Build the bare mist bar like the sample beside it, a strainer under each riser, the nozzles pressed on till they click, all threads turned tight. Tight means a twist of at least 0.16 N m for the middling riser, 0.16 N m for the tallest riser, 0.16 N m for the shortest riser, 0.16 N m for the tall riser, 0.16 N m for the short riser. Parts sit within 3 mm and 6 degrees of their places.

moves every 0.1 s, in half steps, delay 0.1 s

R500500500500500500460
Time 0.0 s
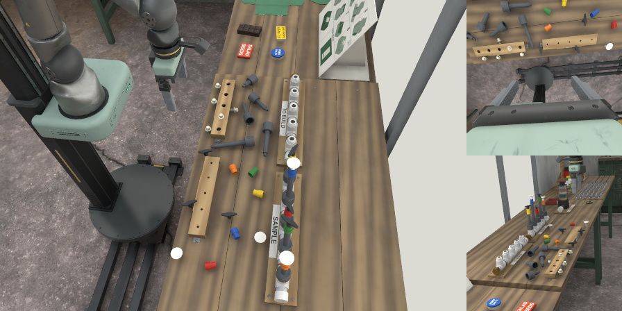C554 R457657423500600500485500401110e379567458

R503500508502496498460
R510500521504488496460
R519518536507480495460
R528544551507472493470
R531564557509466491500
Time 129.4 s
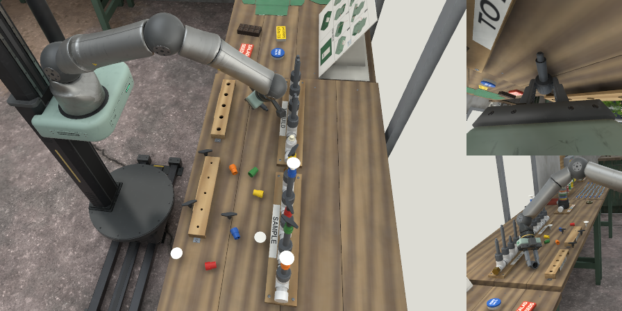C554 R507729486475578558425522438033e452626442

R473450492500500498500
R455440482499498494500
R462446475500496482500
R482462474499496470500
R492472471497494466500
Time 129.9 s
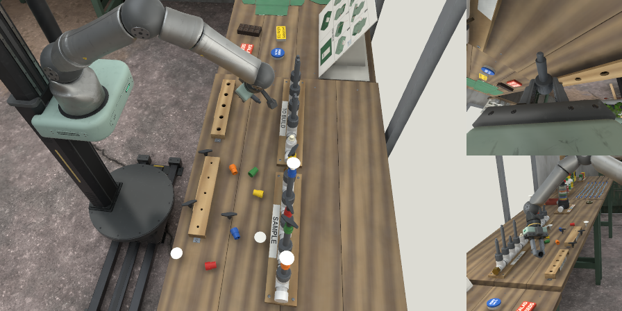C554 R500715482485581556430532436033e441608438

R497474468497494466500
R503474466497494466500
R505476464495494465500
R507476464493494465500
R509478463491494465500
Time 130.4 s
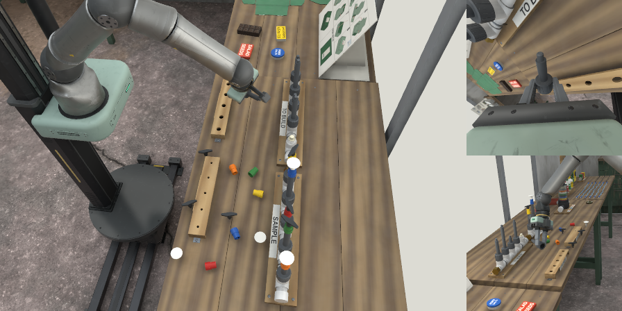C554 R500709474508585553446548431033e431599432

R513480461489494465500
R515480461489494465500
R516482459489494465500
R516484459489496467500
R520484460487496467500
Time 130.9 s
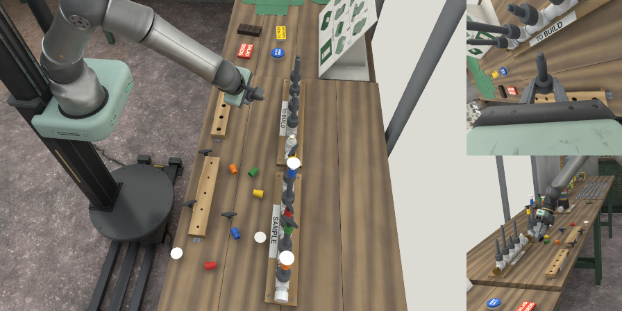C554 R504703461535583544469555422033e418593423

R522486460485494467500
R522488460483496468500
R524488458483496468500
R524490460483496470500
R526490458481498470500
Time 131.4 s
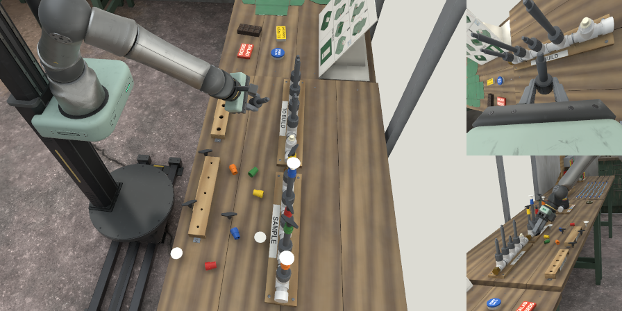C554 R510700450557575533488547413033e412595412

R525492462479498470500
R525494462479496470500
R530494460479498470500
R532496461476500472500
R531498465476500474500
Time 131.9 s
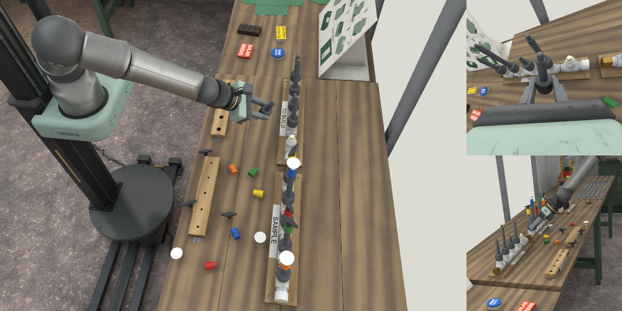C554 R518698439576562519501529404033e409602403

R531502465476500474500
R533504467474502474500
R535506469474502476500
R543514470478502478500
R549524468481504482500
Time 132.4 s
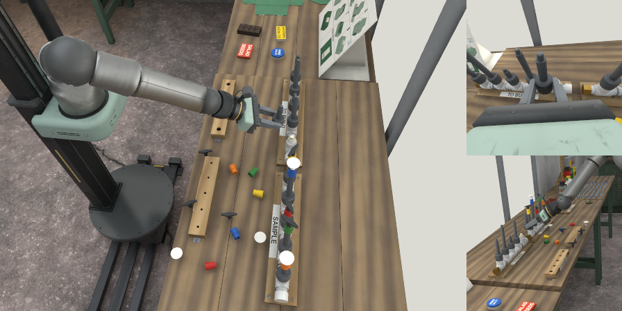C554 R528699430589546506504505400033e415612398

R548528478
R539528487
R523518494500500500500
hold
hold
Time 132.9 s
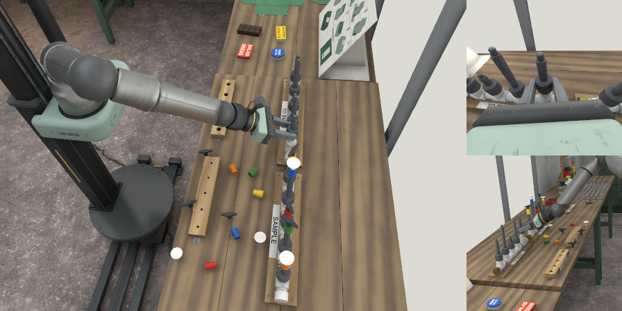C554 R536705427590542503503500400033e421620398

hold
R502510498
R502518498
R502522498
R500520500
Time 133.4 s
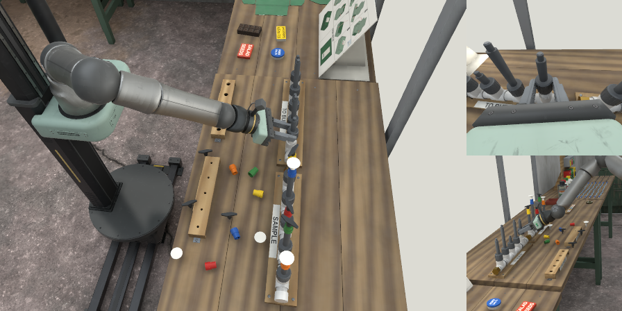C554 R536708426590543503503500400033e422622397

R500516502
R500514500
R500512500
R500508500500502498500
R500504500500512498500
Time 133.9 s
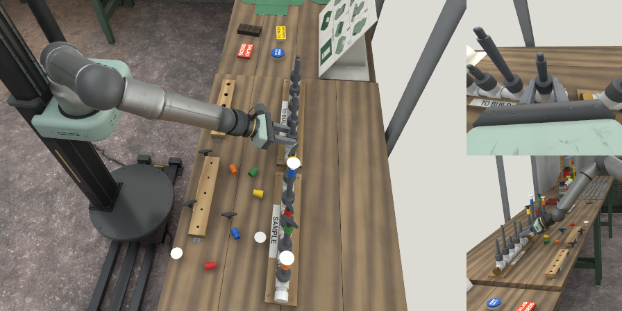C554 R536712426591542503503500400033e423625396

R500504498500524500500
R500504498500530500500e529486537
R500502498500530500500
R500502498500530500500
R500502498500530500500
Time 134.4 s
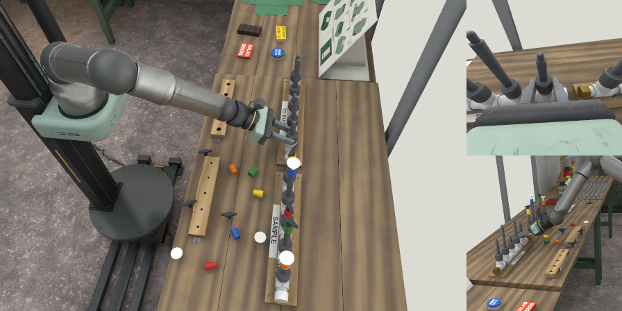C554 R536712426588542479476500403033e431621407

R500502498500530500500
R500502498500530500500
R500502498500524500500
R500502498500516500510e513510511
R500502498500508500508
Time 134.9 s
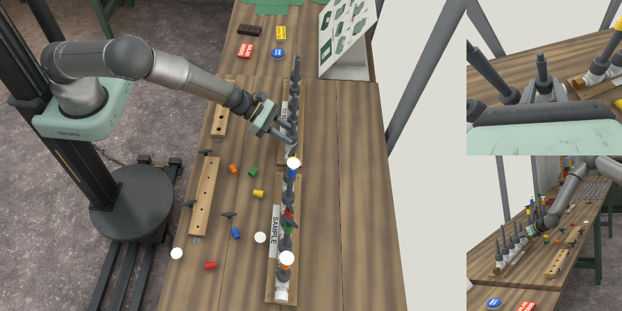C554 R536712426581542458454500411033e437621414

hold
hold
hold
hold
R500500500500486500500
R500502502500472500500
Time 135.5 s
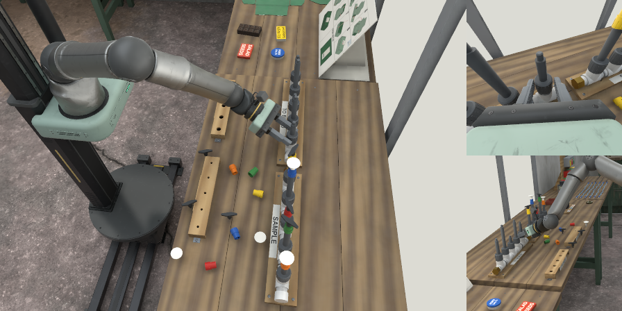C554 R536712426582542461457500410041e437622413

R498504500500466500500
R500506502500464500500
R498504502500464500500
R498504500500466500500
R497504494500466500500
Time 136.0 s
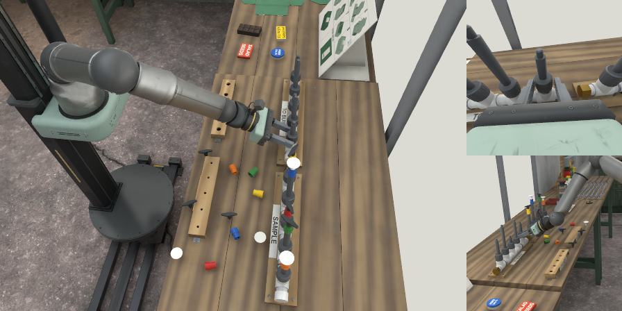C554 R536713426590542489488500401041e428622403

R499504490500468500500
R519502492500480500500
R541502494
R555502495
R553500497e527522514
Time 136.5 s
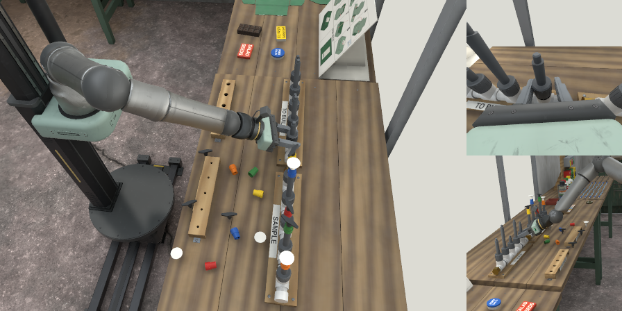C554 R542714426590543504504500400042e427628398

R535500509e521514514
R510500519e513500513
R480498518e496488502
R457498504e481484488
R446498503e473482484
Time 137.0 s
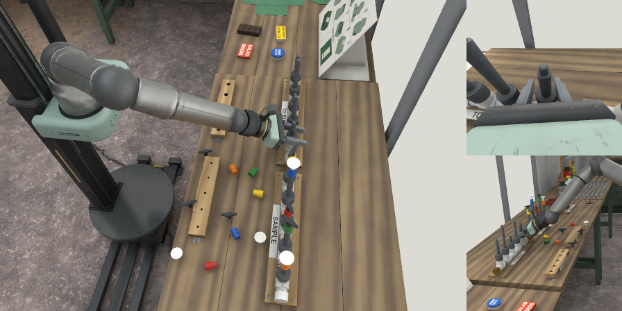C554 R542714427591542503503500400041e428628399

R448500501e473484484
R469500489e477494484
R494500477e485502487
R522502482e504510498
R543500494500500500500e521512512
